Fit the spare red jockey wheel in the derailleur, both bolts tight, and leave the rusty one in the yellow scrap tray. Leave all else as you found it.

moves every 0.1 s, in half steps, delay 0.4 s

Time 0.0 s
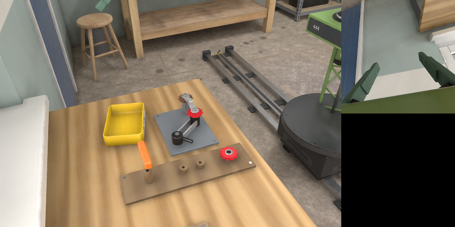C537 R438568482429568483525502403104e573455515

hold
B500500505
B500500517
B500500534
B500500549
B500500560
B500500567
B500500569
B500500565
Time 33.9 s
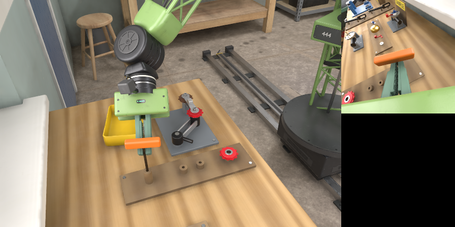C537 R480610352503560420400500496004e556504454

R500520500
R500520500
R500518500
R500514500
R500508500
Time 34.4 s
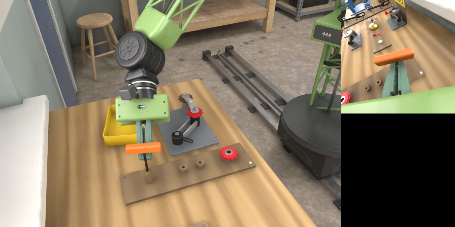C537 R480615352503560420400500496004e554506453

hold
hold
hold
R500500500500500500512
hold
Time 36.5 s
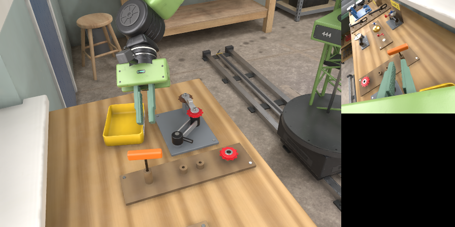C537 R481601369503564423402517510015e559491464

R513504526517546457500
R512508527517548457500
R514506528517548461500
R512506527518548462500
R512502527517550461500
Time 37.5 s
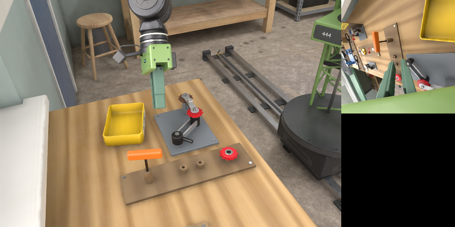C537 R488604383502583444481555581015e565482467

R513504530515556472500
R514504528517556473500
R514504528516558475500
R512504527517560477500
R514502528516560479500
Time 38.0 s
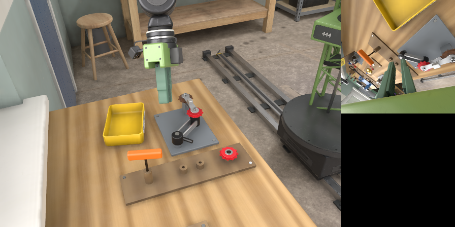C537 R491605391501590456539540583015e569478467

R512504527516560479500
R514504528515560481500
R514504528516560484500
R514504528517560486500
R511504529517562486500
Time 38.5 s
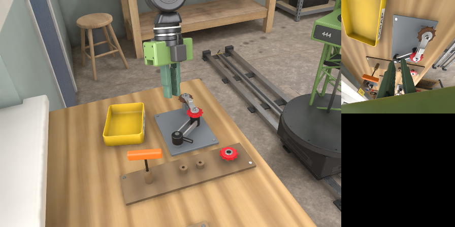C537 R495606398501595468581518556015e571475467

R511502529516562488500
R513502530516564491500
R514502528516564493500
R514504528516564493500
R512504527516564495500
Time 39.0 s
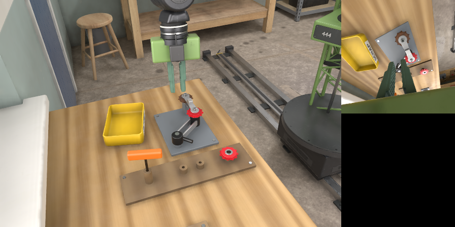C537 R498607407501599484600499499015e574473467

R510506524515562497500
R506514517512546500500
R505526512506522501500
R506528506
R503526504
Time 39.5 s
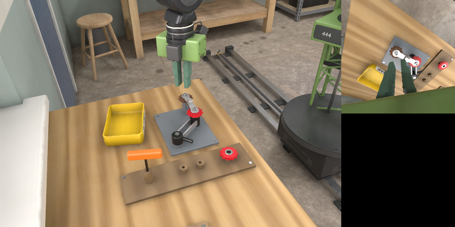C537 R502608413500600496585498447015e576472466

R500520500
hold
hold
hold
hold
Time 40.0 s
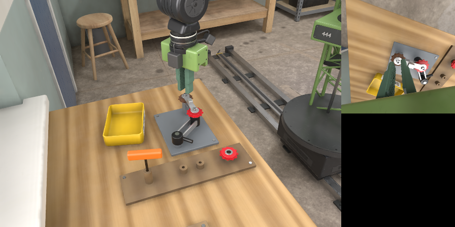C537 R503614416500600500576500435015e574474464

R500506500
R498512499
R498516499
R500514500
hold
R500502500
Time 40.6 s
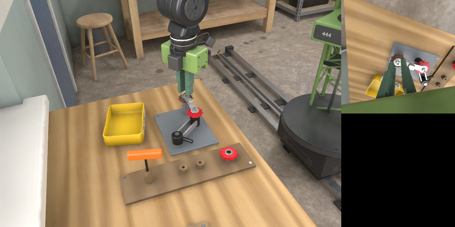C537 R503616416500600500576500435015e574475464

R500502500501500498485
hold
hold
hold
hold
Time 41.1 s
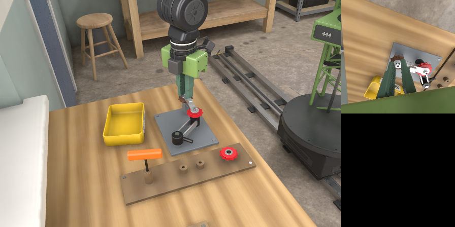C537 R503618416500600501576500435012e573476463

hold
R500500500500474500500
R500500500498446499500
R500500500498428499500
R500500500500420500500
R500500500500418500500
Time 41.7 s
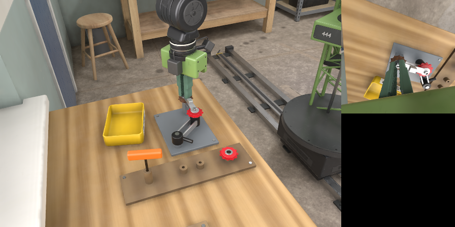C537 R503618416500600501577500437008e573476463

R500500500500418500500
R500500500500418500500
R500500500498418499500
R500500500498416499500
R500500500500416500500
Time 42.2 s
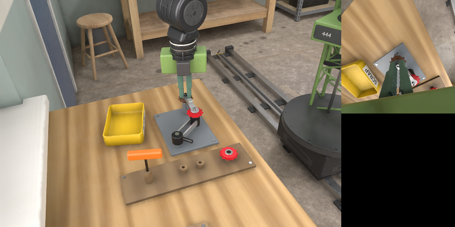C537 R503618416500600501600500502008e573476463

R500500500500418500500
R498500499500418500500
R498500499500418500500
R498500499500418500500
R498500499500416500500
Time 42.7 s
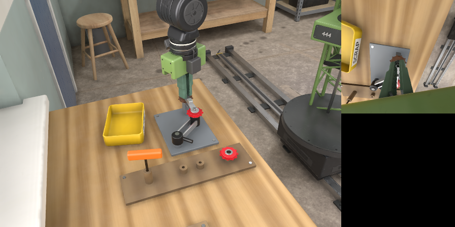C537 R503618416500600500564500577008e573476463

R498500499500416500500
R498500499500418500500
R498500499500418500500
R498500499498416499500
R498500499498416499500
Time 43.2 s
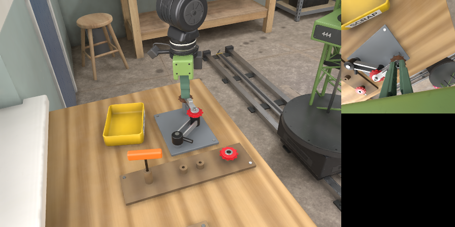C537 R503618416500600501499499600008e573476463

R498500499500418500500
R498500499499418502500
R499500497499418502500
R499500497500418500500
R499500497500416500500
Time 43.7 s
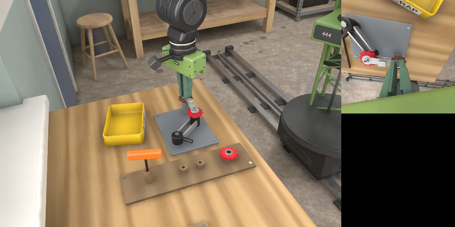C537 R503618416501600501424500565008e573476463

R498500499498416499500
R498500499500418500500
R499500497500418500500
R499500497500416500500
R499500497498416499500
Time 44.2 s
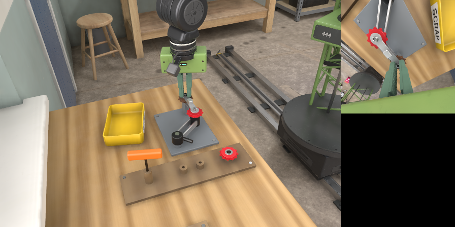C537 R503618416500600500400500500008e573476463

R501500498498418499500
R501500498500418500500
R501500498500418500500
R501500498498418499500
R501500498498416499500
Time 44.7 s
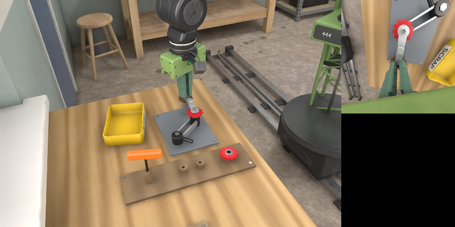C537 R503618416501600500434501424008e573476464

R501500498500418500500
R501500498500426500500
R501500498498442499500
R501500498498468499500
R500500500500490500500
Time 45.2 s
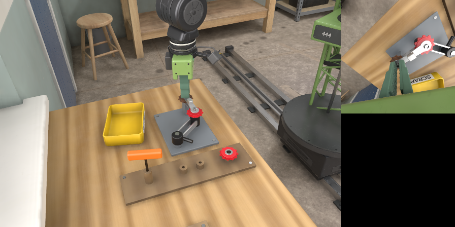C537 R502618416500600501499501400008e573476463

hold
hold
R501500498500500500510
R501500498500500500507
hold
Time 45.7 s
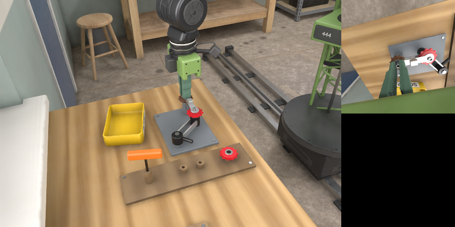C537 R503618416500600500533500406008e573476464

hold
R500500500500508500500
R500500500500532500500
R500500500500556500500
R499500502500570500500
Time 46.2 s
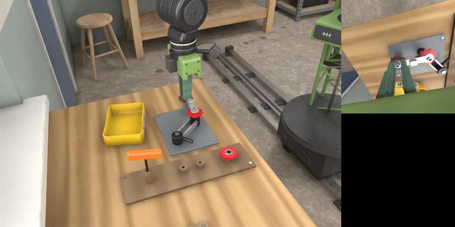C537 R503617416500600500533500406016e573476463

R500500500500578500500
R500500500500582500500
R500500500500584500500
R500500500500584500500
R500500500502582501500
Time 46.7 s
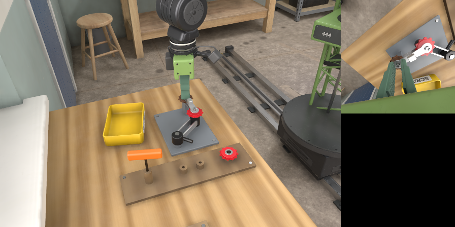C537 R503617416500600500490500401016e573476464

R500500500502582501500
R500500500500582500500
R500500500500582500500
R500500500500584500500
R500500500500584500500
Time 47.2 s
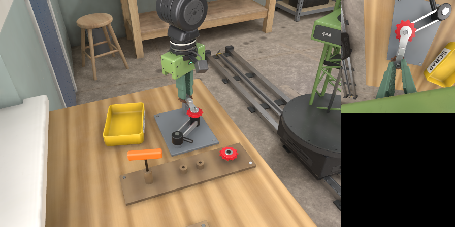C537 R503617416500600501418500443016e573476463

R500500500500582500500
R500500500500582500500
R500500500500582500500
R500500500500582500500
R500500500500584500500
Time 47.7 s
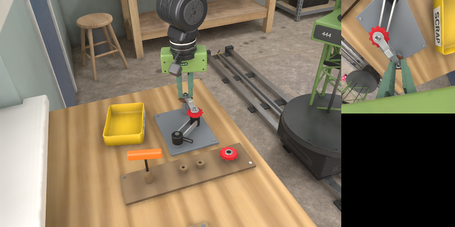C537 R503617416500600500401500517016e573476464

R500500500500584500500
R500500500502582501500
R500500500502582501500
R500500500500582500500
R500500500500582500500
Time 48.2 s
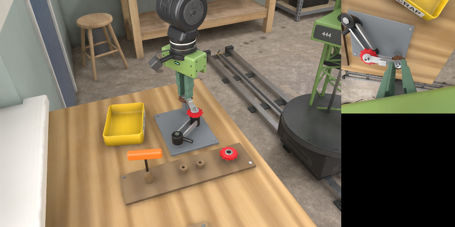C537 R503617416500600500442500582016e573476464

R500500500500584500500
R500500500500584500500
R500500500500582500500
R498500499500582500500
R500500500500582500500
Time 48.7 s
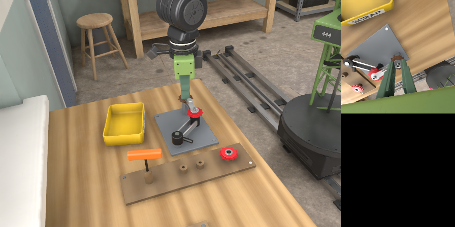C537 R503617416500600501508499600016e573476463

R500500500500582500500
R500500500502584501500
R500500500502584501500
R500500500500580500500
R500500500499572502500
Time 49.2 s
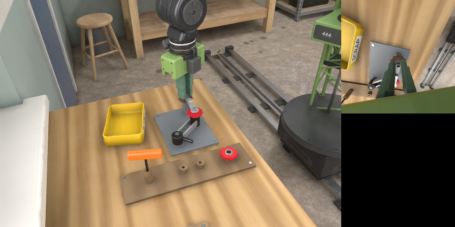C537 R503617416501600500581499559016e573476464

R500500500500558500500
R501500498500530500500
hold
R500500500500500500500
R500500500500500500500
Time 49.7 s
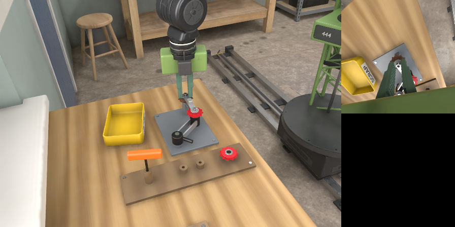C537 R503617416500600500600500494016e573476464

R500500500
hold
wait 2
R500500500500500500484
hold
hold
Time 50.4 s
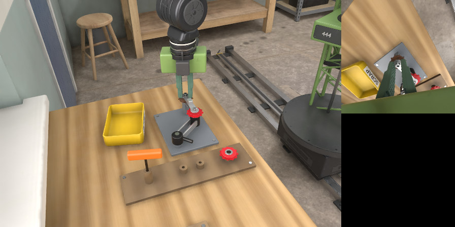C537 R503617416500600500600500490016e573476463

hold
R500500500500492500500
R500500500500470500500
R500500500500446500500
R500500500500428500500
R500500500500420500500
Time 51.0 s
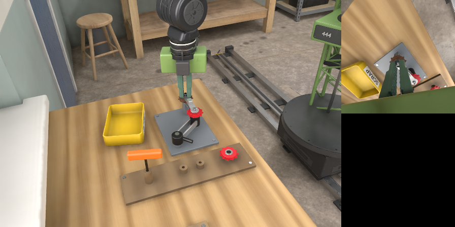C537 R503617416500600500600500490009e573476463

R500500500500418500500
R500500500500418500500
R500500500500418500500
R500500500500418500500
R500500500500416500500
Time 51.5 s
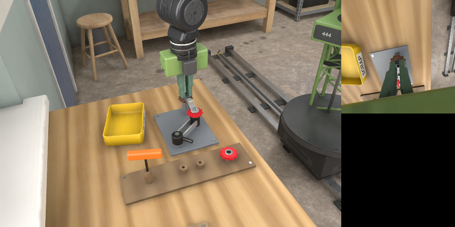C537 R503617416500600500588500548009e573476463

R500500500500416500500
R498500499500418500500
R498500499501418498500
R498500499500418500500
R498500499498418499500
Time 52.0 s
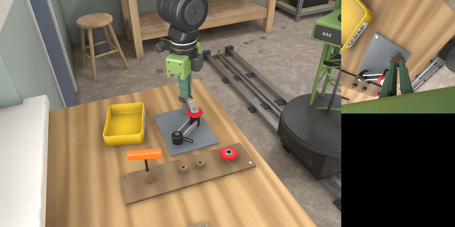C537 R503617416500600500529500596009e573476464

R498500499498416499500
R498500499500416500500
R499500497499418502500
R499500497500418500500
R499500497500418500500
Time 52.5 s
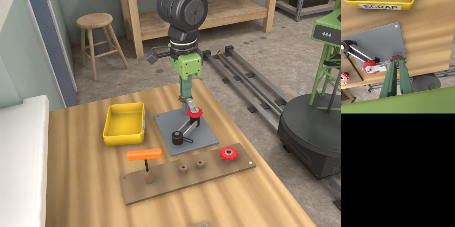C537 R503617416501600500453500589009e573476464

R499500497500416500500
R499500497498416499500
R499500497498418499500
R499500497500418500500
R501500498500418500500
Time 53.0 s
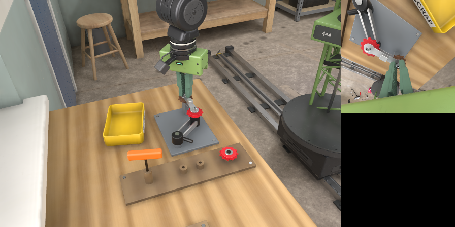C537 R503617416500600501407500538009e573476464

R501500498498416499500
R501500498498416499500
R501500498500418500500
R501500498500418500500
R501500498498418499500
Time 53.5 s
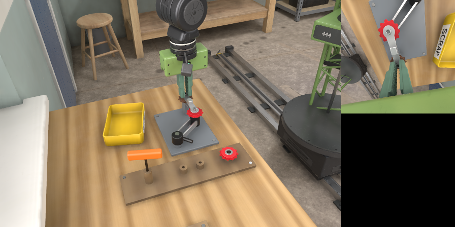C537 R502617416500600501411501454009e573476464

R501500498498416499500
R501500498500416500500
R501500498500420500500
R503500499500428500500
R503500499500442500500
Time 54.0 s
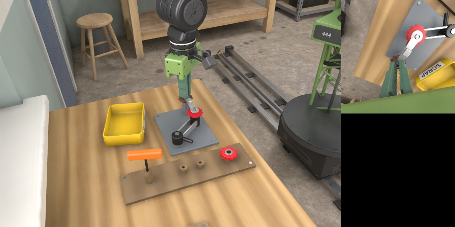C537 R502617416500600500461500408009e573476464

R503500499500468500500
hold
hold
R503500499499502497510
R503500499499502497507
